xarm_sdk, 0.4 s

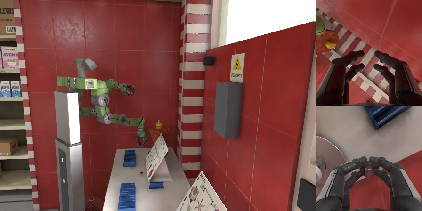R 588 -155 75, 1 1 -100, -32 95 0, 4, tips 19 -12 143, 18 7 143, -18 18 146, -18 -18 146. L 545 -83 638, 89 -30 -35, 45 38 81, 23, tips 19 19 146, 18 -20 147, -18 -20 147, -18 20 147. Base. Camera -835 -1679 864, 73 66 -17, 67 -74 1
right.set_servo_cartesian([587.9, -155.1, 74.7, 179.8, 0.4, -161.5])
right.set_gripper_position(24)
right.move_thumb(18.6, -12.2, 143.4)
right.move_index(18.4, 7.4, 142.7)
right.move_middle(-18.4, 17.7, 146.0)
right.move_ring(-18.4, -17.6, 145.9)
left.set_servo_cartesian([544.7, -83.0, 638.1, 113.6, 28.3, 82.9])
left.set_gripper_position(155)
left.move_thumb(18.7, 19.4, 146.2)
left.move_index(18.4, -19.6, 146.8)
left.move_middle(-18.4, -19.5, 146.7)
left.move_ring(-18.4, 19.6, 146.5)
base.move(0.0, 0.0, 0.0)

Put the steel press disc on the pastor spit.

right.set_servo_cartesian([588.1, -155.0, 176.4, 179.7, 0.2, -161.5])
right.set_gripper_position(22)
right.move_thumb(17.9, -12.4, 143.4)
right.move_index(18.4, 6.8, 142.0)
right.move_middle(-18.4, 6.1, 141.8)
right.move_ring(-18.4, -6.9, 141.9)
left.set_servo_cartesian([544.2, -82.9, 638.2, 113.6, 28.3, 83.0])
left.move_thumb(18.7, 19.5, 147.1)
left.move_index(18.4, -19.9, 146.4)
left.move_middle(-18.4, -20.3, 146.5)
